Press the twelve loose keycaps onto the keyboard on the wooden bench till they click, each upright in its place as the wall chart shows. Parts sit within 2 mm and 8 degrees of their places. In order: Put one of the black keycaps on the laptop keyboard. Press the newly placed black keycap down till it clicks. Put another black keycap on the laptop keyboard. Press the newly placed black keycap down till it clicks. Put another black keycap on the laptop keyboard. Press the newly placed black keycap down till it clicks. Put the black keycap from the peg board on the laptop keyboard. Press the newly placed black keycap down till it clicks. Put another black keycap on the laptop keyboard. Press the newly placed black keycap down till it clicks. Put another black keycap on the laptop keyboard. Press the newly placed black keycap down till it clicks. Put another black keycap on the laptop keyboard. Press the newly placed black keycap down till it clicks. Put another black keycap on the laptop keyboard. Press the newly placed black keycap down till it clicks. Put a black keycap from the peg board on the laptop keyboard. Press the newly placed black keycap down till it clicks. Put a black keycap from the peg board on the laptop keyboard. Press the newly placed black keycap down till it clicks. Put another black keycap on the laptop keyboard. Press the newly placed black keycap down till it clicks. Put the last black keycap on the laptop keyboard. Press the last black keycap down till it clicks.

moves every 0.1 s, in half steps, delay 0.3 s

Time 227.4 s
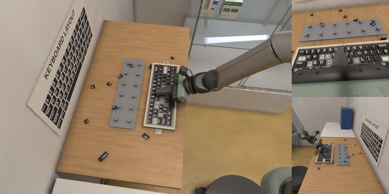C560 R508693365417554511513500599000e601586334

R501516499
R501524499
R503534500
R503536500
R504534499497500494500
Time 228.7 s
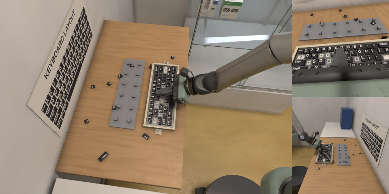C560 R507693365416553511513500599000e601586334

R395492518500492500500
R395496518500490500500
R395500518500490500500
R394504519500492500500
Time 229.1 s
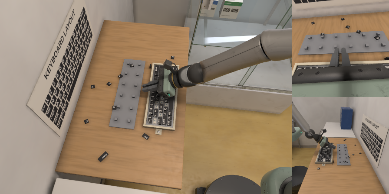C560 R488688368416554506507500600030e592593336

R392506518501492501500
R395508518501490501500
R401512518500490500500
R405516516500492500500
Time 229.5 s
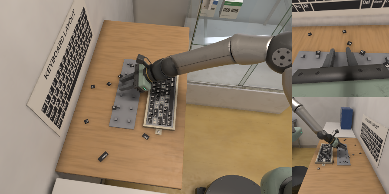C560 R465688372416554499499500600030e573604334

R423518513501494501500
R447516509501496501500
R474508505
hold
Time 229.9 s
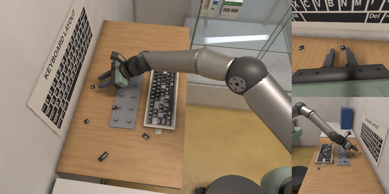C560 R443691375416554493492500600030e555622329

hold
hold
hold
R500510500500502500500
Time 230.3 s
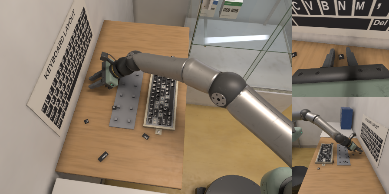C560 R438693376416554493491500600030e553628328

R499522501500504500500
R499524501
R500516500
R500510500
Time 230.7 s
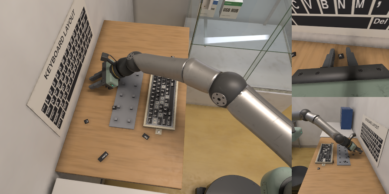C560 R438695376416554494493500600030e553629328

R500508500
hold
hold
R500500500499500501470
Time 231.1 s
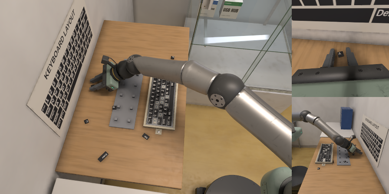C560 R438698376416554494493500600030e552630328

hold
R500500500
hold
R500496500
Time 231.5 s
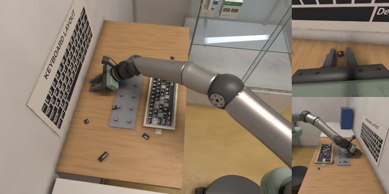C560 R438698376415553494493500600015e553631328

R500486500
R504476499
R523472489500502500500
R549472478500504500500
R573474466500506500500
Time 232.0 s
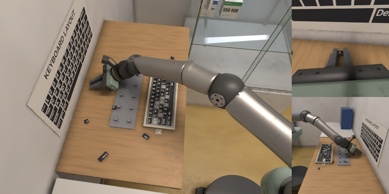C560 R438696376415553494493500600015e553628328

R587482458499506499500
R591488454499506499500
R593492452500506500500
R593494452500506500500e596452525
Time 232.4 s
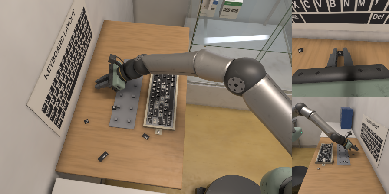C560 R450690371415553498497500600015e567608332

R593496452499506499500e573450504
R592500451499506499500
R593504455500508500500
R593506458500508500500
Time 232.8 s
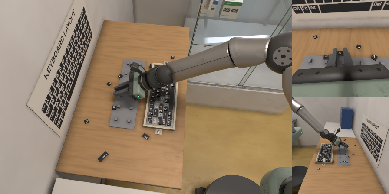C560 R471688360415553502502500600015e587596337

R591508457500508500500
R589510459500508500500e522462474
R580512462500506500500
R564512472500504500500
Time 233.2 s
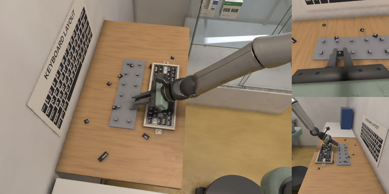C560 R492689350416553507508500600015e592583328

R544510480500504500500
R523506489
hold
hold
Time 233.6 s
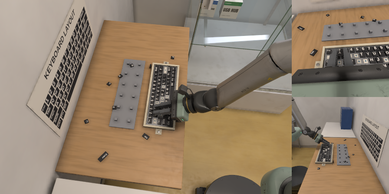C560 R508691342416553511512500599015e595578325

hold
R503508500
R503516500
R500514500
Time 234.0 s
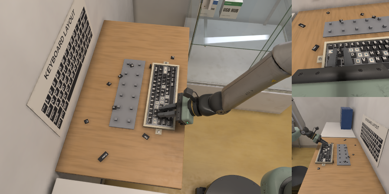C560 R510692342416553511513500599015e595578325

R500508500500500500510
R500502500500500500506
R500500500
hold
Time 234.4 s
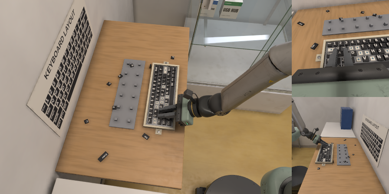C560 R510694342416553511513500599021e594580326

hold
hold
R500496500
R499492501500500500479
R500492500
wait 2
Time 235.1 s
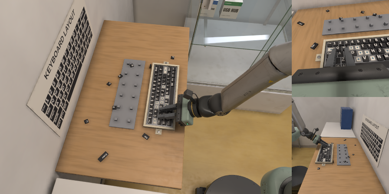C560 R510694342416553511513500599019e595579326

R500502500
R500508500
R500516500
R500524500
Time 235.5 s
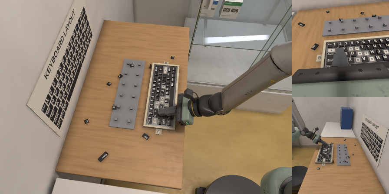C560 R510693342416553511513500599000e595579325

R503534500
R504534499
hold
hold
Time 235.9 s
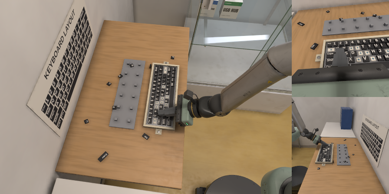C560 R509694342414551511513499599000e593581327

hold
R503512500
R499492501496500490510
R474474505497498491500e507480485
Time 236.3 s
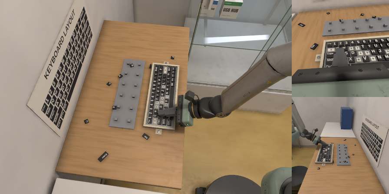C560 R510694342414549512513499599000e593582328

R446462510500494494512
R420470515500490497500
R403484518500490497509
R399492519500490497500
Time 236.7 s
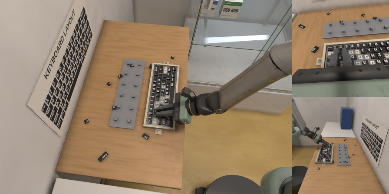C560 R504690343416554509511500599019e594578325

R398498518500488497500e475554538
R398508518499488499500e479572550
R402516519499490499500e479586553
R422518517501494499500e474572536
